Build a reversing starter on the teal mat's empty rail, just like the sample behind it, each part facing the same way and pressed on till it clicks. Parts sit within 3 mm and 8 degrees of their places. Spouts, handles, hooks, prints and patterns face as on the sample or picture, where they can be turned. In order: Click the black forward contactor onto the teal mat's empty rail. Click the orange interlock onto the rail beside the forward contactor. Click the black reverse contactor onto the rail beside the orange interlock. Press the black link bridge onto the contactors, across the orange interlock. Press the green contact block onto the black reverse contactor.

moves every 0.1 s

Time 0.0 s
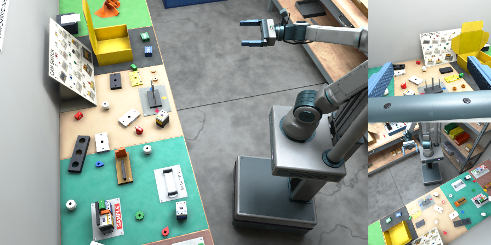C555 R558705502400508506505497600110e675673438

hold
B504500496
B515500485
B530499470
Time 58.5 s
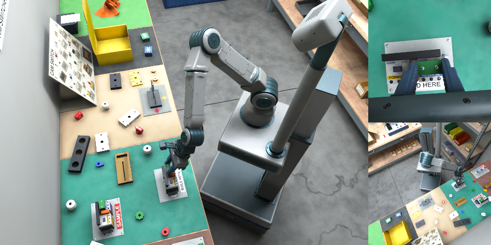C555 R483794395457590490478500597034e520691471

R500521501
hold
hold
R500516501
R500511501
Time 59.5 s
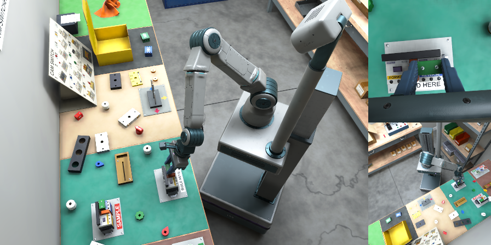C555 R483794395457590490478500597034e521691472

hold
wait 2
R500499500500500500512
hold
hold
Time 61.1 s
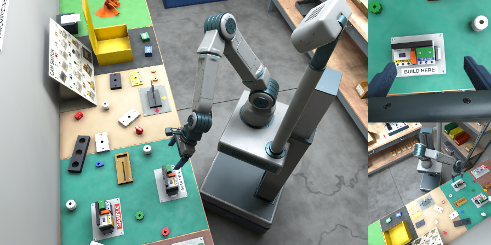C555 R490775400457590490478500597104e536679480

R514484510
R506493505
R502498502
hold
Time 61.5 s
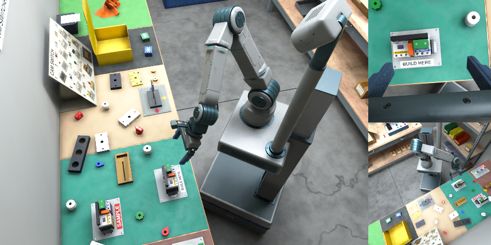C555 R494770403457590490478501597110e541676483

R500500500
hold
hold
hold
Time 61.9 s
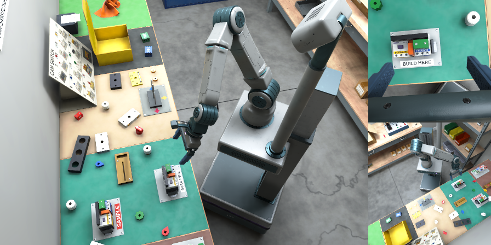C555 R494770403457590490478500597110e541676483

hold
hold
hold
hold
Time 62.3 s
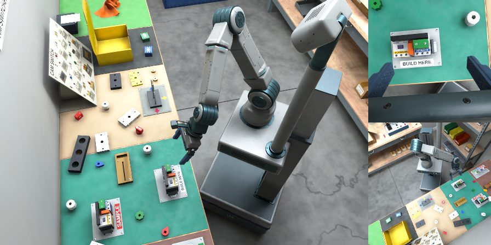C555 R494770403457590490478500597110e541676483

done
